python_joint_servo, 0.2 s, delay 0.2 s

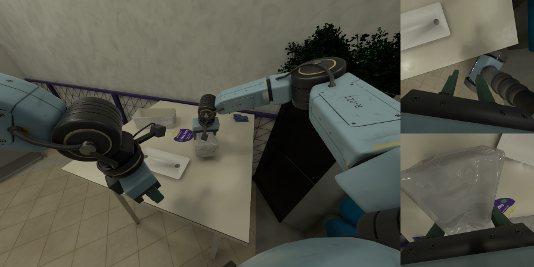R joints 104 41 -123 92 -101 58 -106, 560 -283 69, 34 -11 -93, 32 95 0, 80. L joints 128 14 -119 122 -67 47 18, 312 -13 169, 4 -20 -98, -97 -26 1, 40. Torso joints 183. Camera 99 -38 479, 72 -35 -60, -44 -90 0
right.servo_j([1.820, 0.720, -2.155, 1.600, -1.762, 1.019, -1.853])
right.gripper.move(0.080)
left.servo_j([2.237, 0.236, -2.068, 2.121, -1.164, 0.817, 0.310])
left.gripper.move(0.040)
torso.move(0.183)

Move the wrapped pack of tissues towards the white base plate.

right.servo_j([1.855, 0.735, -2.160, 1.864, -1.850, 1.224, -1.223])
right.gripper.move(0.079)
left.servo_j([2.238, 0.236, -2.068, 2.122, -1.165, 0.817, 0.312])
